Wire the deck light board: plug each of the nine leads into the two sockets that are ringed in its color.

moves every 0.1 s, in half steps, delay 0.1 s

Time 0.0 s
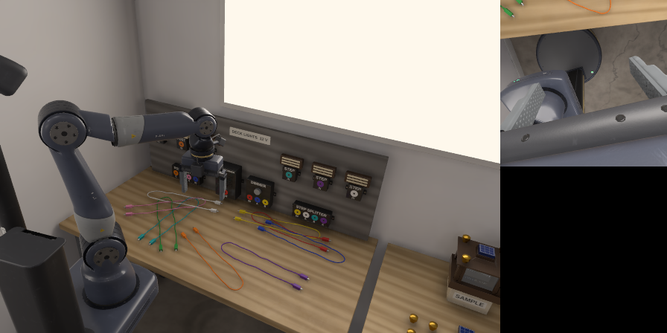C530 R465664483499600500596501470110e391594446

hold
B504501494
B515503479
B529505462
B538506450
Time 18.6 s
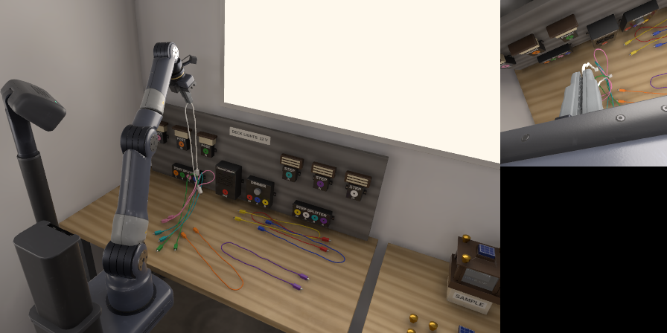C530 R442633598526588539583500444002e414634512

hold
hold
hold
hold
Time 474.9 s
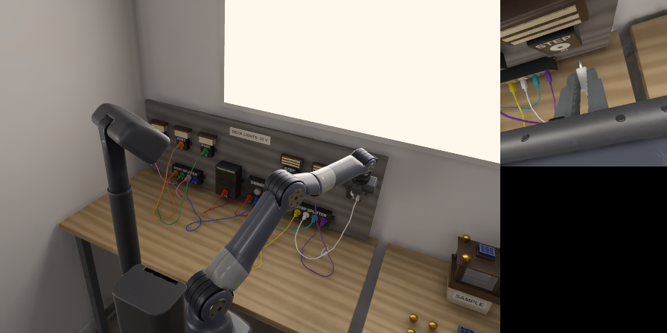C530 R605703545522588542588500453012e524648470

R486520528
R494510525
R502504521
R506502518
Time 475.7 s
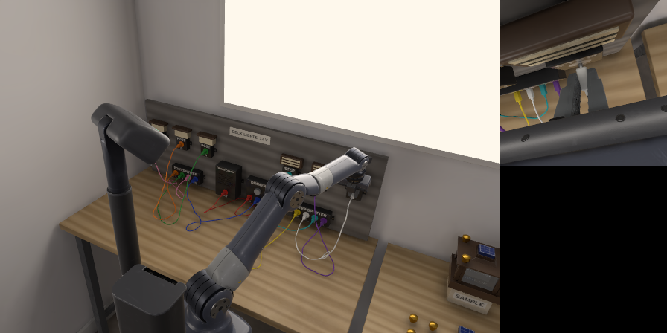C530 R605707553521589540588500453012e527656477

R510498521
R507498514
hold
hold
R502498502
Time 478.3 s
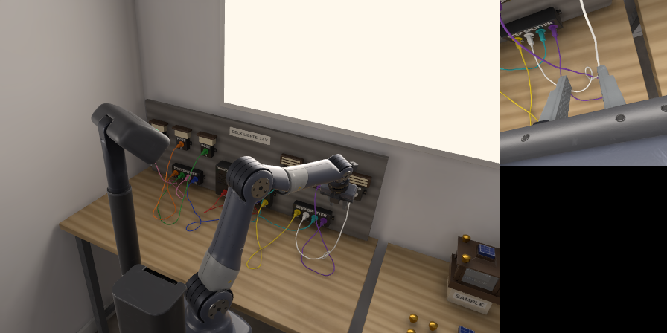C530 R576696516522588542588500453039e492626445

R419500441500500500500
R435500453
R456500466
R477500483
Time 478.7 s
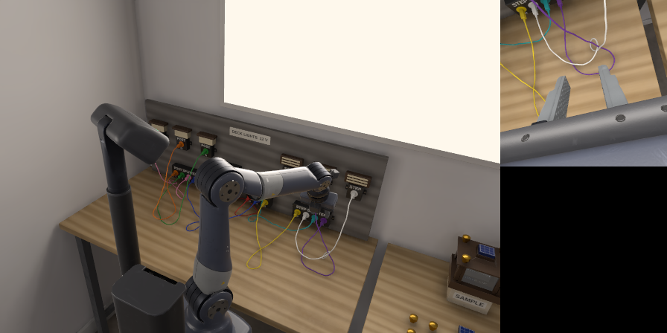C530 R560696505523588542588500453039e477623435

hold
R500500500
hold
hold
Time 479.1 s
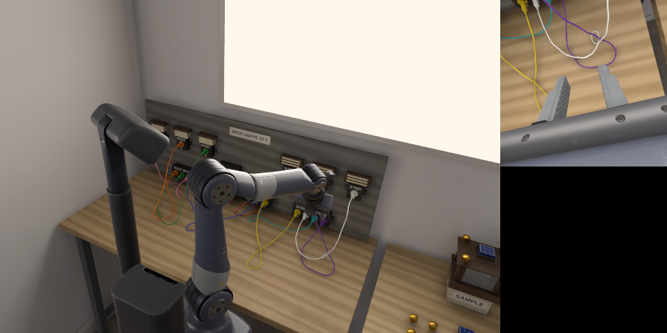C530 R558697503522588542588500453039e477623435

hold
hold
R502500500
hold
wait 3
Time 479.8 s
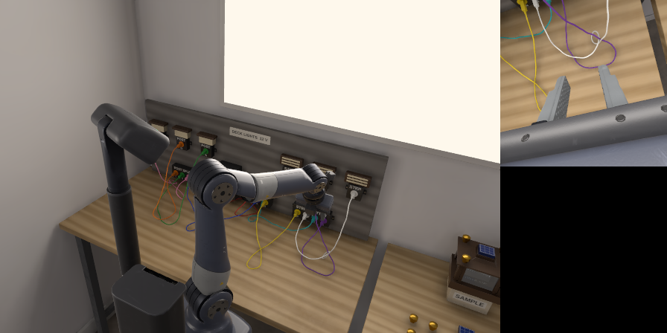C530 R558697503522588542588500453039e477623435

hold
hold
hold
hold
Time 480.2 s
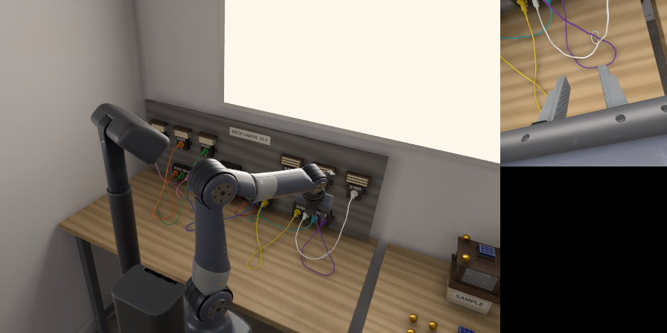C530 R558697503522588542588500453039e477623435

hold
hold
hold
hold
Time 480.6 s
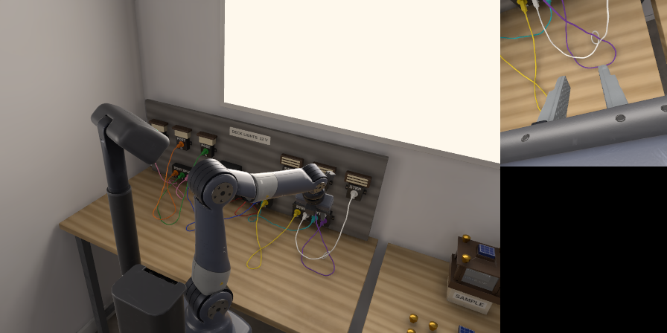C530 R558697503522588542588500453039e477623435

done
